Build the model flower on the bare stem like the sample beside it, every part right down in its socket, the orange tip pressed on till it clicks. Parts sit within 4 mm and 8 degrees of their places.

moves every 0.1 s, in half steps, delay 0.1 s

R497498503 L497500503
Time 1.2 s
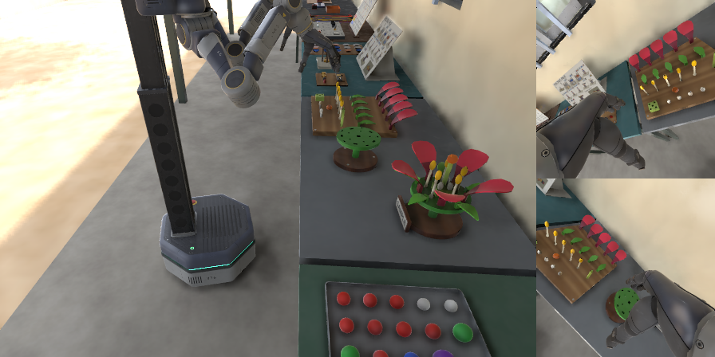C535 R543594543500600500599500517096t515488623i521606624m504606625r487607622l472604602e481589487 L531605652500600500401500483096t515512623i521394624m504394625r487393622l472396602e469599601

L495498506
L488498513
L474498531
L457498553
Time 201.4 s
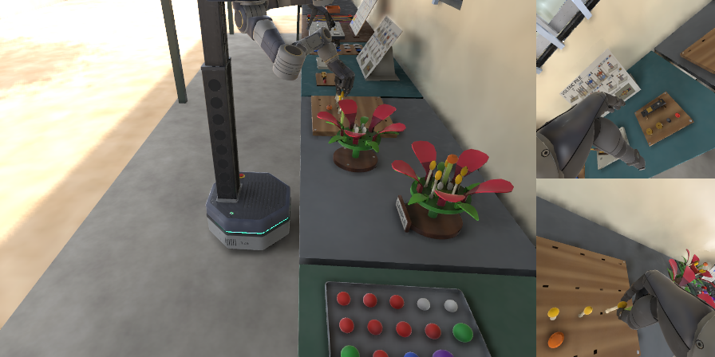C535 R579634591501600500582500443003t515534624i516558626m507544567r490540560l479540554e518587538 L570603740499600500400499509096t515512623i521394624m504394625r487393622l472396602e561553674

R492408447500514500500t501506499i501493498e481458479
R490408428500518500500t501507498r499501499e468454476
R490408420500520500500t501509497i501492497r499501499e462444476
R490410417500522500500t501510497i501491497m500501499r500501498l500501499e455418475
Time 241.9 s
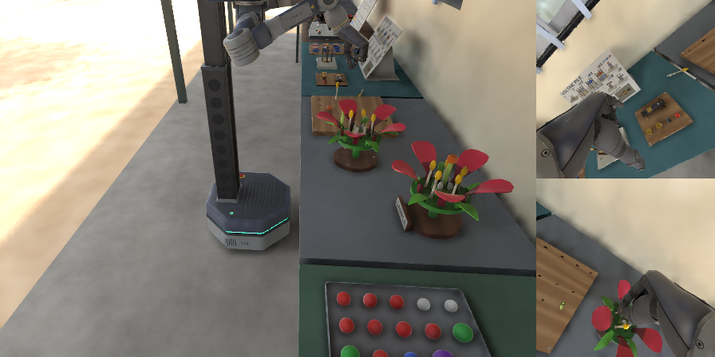C535 R575594548500600501599500483000t515538625i518550625m506543573r490541565l479539559e480572527 L570603740499600500400499509071t515512623i515395624m506456575r490460568l479461563e561554673

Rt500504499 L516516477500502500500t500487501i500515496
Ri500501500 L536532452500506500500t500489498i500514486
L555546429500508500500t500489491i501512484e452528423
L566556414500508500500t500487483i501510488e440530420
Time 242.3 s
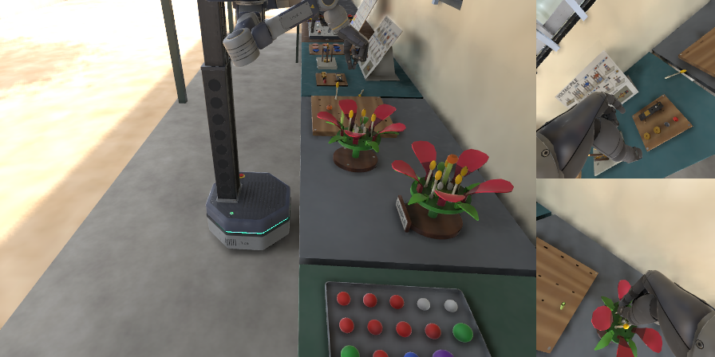C535 R575594548500600501599500483000t514538625i518550625m506543573r491541565l479539559e480572527 L574607734499600500401499511047t515498624i515416619m506457574r490460566l478461560e557557667

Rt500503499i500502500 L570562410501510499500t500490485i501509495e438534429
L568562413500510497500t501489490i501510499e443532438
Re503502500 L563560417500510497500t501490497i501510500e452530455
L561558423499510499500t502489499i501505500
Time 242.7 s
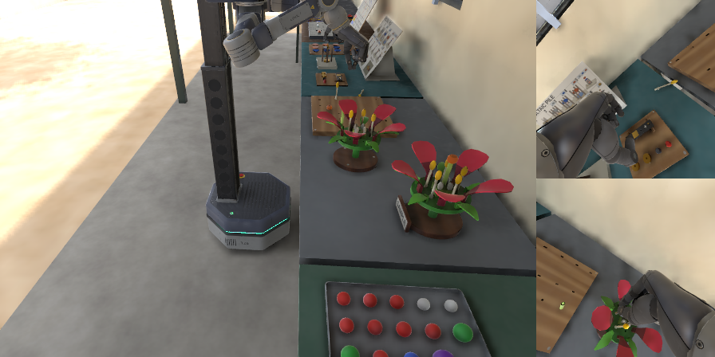C535 R575594548500600501599501483000t514538625i518550625m506543573r491541565l479539559e480572527 L590620714499600500402499518025t516483607i517430607m506457574r490460566l478461560e545563651

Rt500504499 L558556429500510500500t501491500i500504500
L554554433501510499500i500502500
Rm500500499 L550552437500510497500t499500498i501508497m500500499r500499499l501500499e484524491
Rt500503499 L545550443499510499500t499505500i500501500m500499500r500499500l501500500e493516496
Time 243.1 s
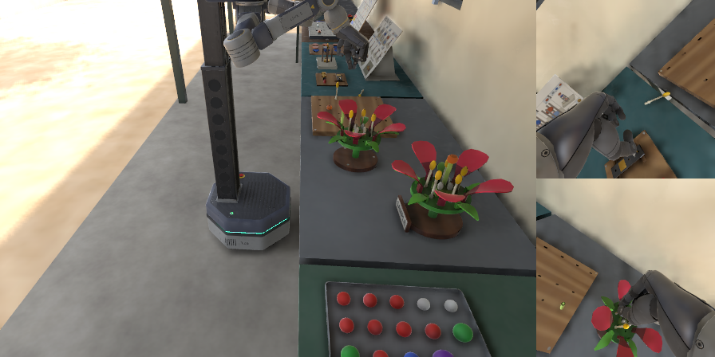C535 R575594548500600501599500483000t514538625i518550625m506543573r491541565l479539559e480572527 L603633698499600500403499526010t517471607i518436608m506457574r490460566l478461560e538570645

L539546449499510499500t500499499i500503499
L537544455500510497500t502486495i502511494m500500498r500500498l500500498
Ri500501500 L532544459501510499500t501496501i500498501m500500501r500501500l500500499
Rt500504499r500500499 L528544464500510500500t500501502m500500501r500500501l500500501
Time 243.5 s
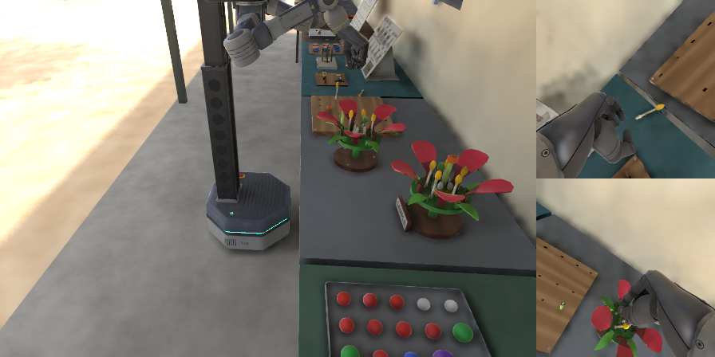C535 R575594548500600501599500483000t514538625i518550625m506543572r491541565l479539559e480572527 L613645685499600500406500534000t518465604i519445604m506457573r490460565l479461559e537576646

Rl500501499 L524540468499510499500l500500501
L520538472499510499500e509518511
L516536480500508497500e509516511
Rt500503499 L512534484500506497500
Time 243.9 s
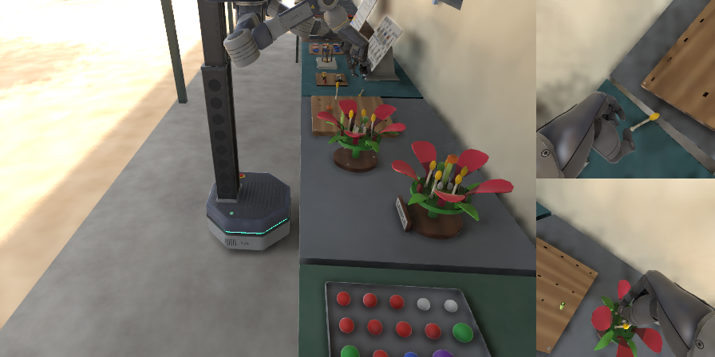C535 R575594548500600501599500483000t514538625i518550625m506543572r491541564l479540558e480572527 L618653678499600500408499540008t517469607i518437608m506456574r490460566l478461560e538580647

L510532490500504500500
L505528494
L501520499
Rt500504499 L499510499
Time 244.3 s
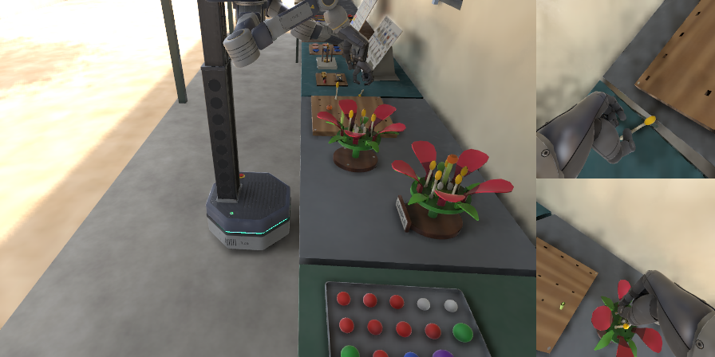C535 R575594548500600501599500483000t514538625i518550625m506543572r491541564l479540558e480572527 L621660675499600500410499543008t517469607i518437608m506456574r490460566l478461560e539584649

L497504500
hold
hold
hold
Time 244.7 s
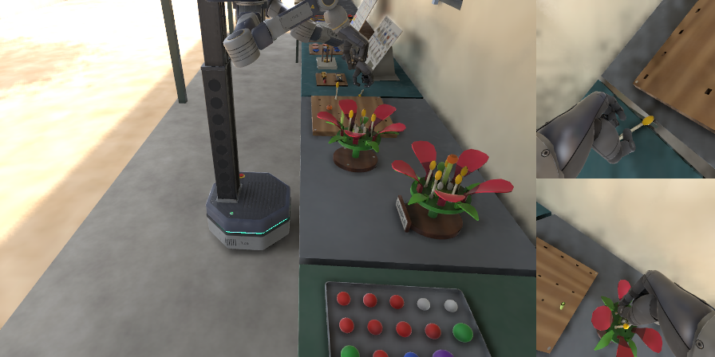C535 R575594548500600501599500483000t514538625i518550625m506543571r491541564l479540558e480572527 L621662675500600500410500543008t517469607i518437608m506456574r490460566l478461560e539585650

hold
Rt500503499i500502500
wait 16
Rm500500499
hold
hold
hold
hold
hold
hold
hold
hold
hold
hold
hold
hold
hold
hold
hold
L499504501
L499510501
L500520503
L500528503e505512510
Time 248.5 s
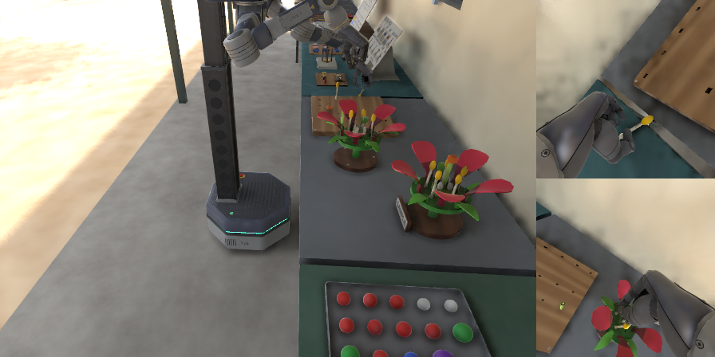C535 R575594548500600501599500483000t514538625i518550625m506543571r491541564l479540558e480572527 L621663675500600500410500543008t517469607i518437608m506456574r490460566l478461560e539586650

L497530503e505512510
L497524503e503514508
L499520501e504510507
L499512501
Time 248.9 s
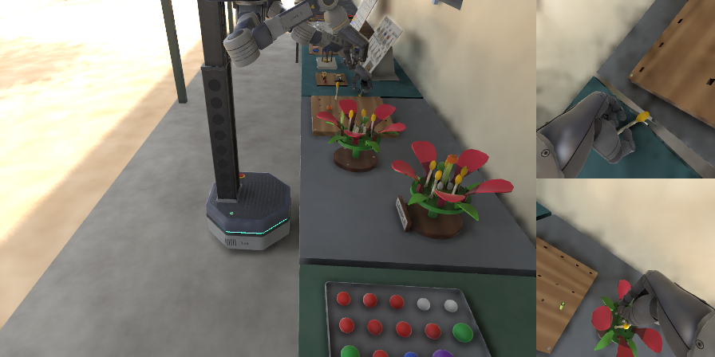C535 R575594548500600501599500483000t514538625i518550625m506543571r491541564l479540558e480572527 L621670675499600500410499543008t517469607i518437608m506456574r490460566l478461560e539588652

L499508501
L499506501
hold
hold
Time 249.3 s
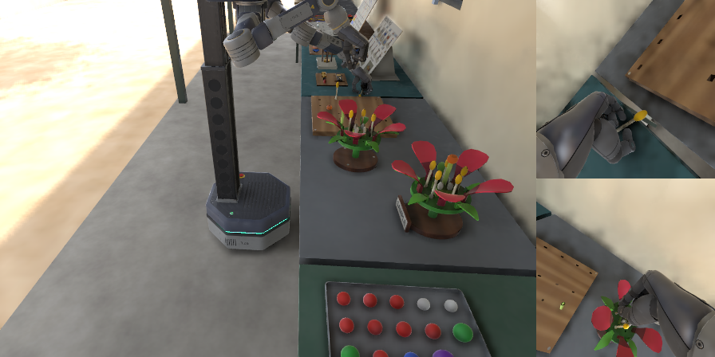C535 R575594548500600501599500483000t514538625i518550625m506543571r491541564l479540558e480572527 L621672675500600500410500543008t517469607i518437608m506456574r490460566l478461560e540590652

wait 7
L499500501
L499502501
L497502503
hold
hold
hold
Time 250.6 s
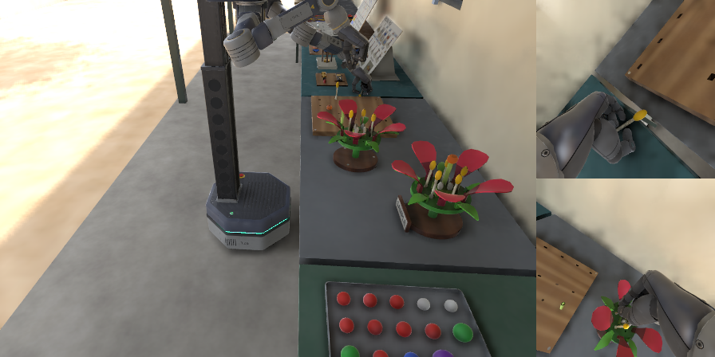C535 R575594548500600501599500483000t514538625i518550625m506543571r491541564l479540558e480572527 L621672675500600500410500543008t517469607i518437608m506456574r490460566l478461560e540590652

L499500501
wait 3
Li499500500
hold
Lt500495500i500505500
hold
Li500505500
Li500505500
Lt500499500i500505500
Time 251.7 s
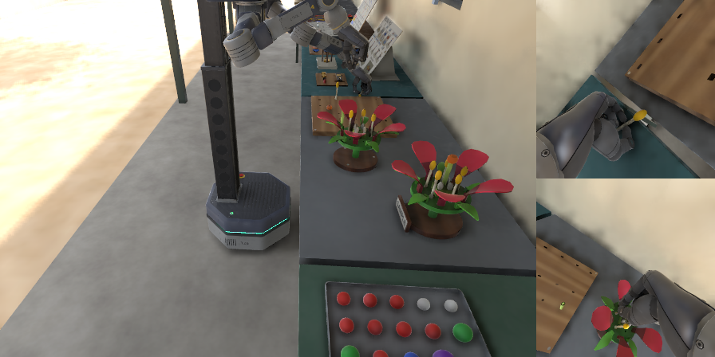C535 R575594548500600501599500483000t514538625i518550625m506543571r491541564l479540558e480572527 L621672675500600500410500543001t517465607i518441608m506456574r490460566l478461560e540590652

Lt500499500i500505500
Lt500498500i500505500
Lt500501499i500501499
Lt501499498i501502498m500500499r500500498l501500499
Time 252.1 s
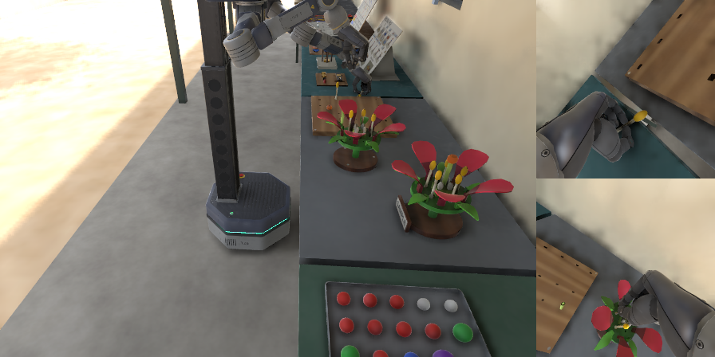C535 R575594548500600501599500483000t514538625i518550625m506543571r491541564l479540558e480572527 L621672675500600500410500543000t517464607i519446608m506456574r490460566l478461560e540590652

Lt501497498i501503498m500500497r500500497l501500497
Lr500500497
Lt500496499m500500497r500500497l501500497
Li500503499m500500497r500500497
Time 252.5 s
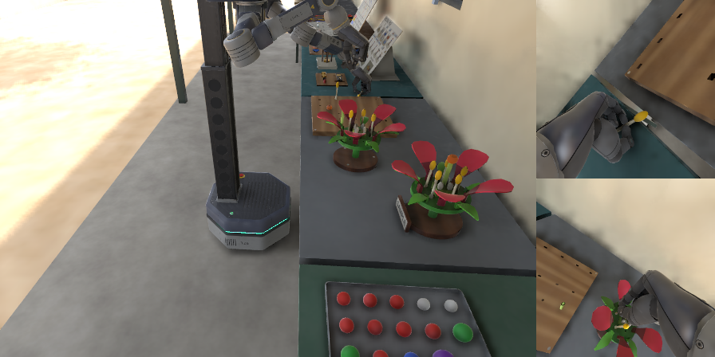C535 R575594548500600501599500483000t514538625i518550625m506543571r491541564l479540558e480572527 L621672675500600500410500543000t518464606i519447607m506456572r490460564l479461557e540590652

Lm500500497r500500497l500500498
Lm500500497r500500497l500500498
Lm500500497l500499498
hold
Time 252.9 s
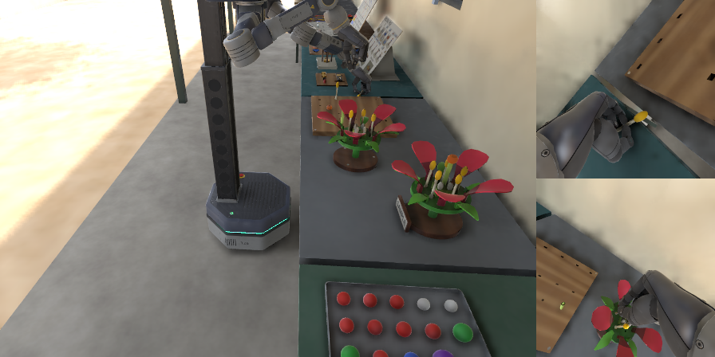C535 R575594548500600501599500483000t514538625i518550625m506543571r491541564l479540558e480572527 L621672675500600500410500543000t518463606i519447608m506456567r490460560l479461554e540590652

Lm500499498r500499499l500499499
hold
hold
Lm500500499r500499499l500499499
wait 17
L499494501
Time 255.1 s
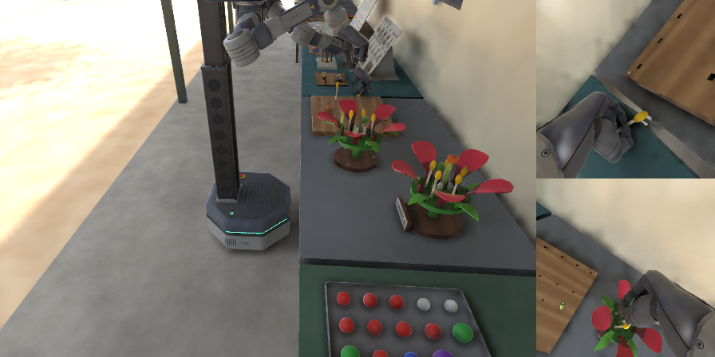C535 R575594548500600501599500483000t514538625i518550625m506543571r491541564l479540558e480572527 L621672675500600500410500543000t518463606i519447608m506455564r490459558l478459552e540590652

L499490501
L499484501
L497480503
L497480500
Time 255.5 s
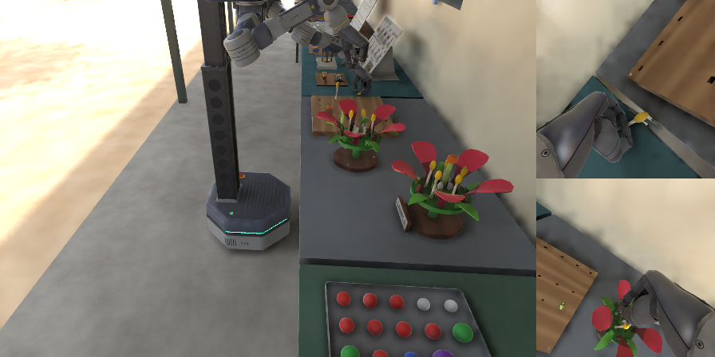C535 R575594548500600501599500483000t514538625i518550625m506543571r491541564l479540558e480572527 L621670675500600500410500543000t517463606i519447608m506455564r490459558l478459552e540589652

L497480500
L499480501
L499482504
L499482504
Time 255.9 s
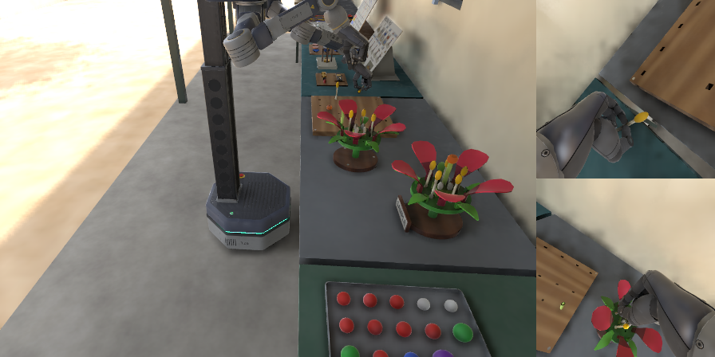C535 R575594548500600501599500483000t514538625i518550625m506543571r491541564l479540558e480572527 L621666675500600500410500543000t517463606i519447608m506455564r490459558l478459552e539587651

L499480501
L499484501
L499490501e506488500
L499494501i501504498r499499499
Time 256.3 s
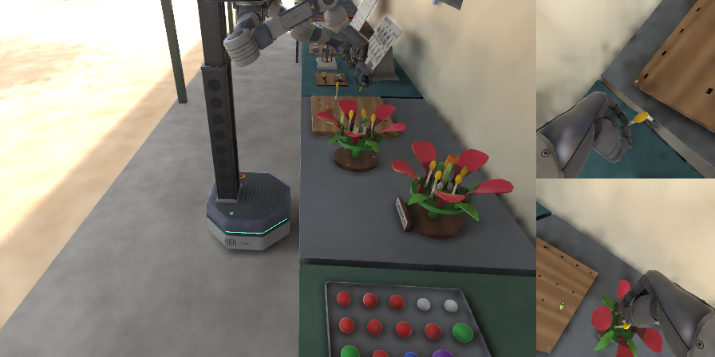C535 R575594548500600501599500483000t514538625i518550625m506543571r491541564l479540558e480572527 L621662675500600500410500543000t517463606i519447608m506455564r490459558l478459552e539585650

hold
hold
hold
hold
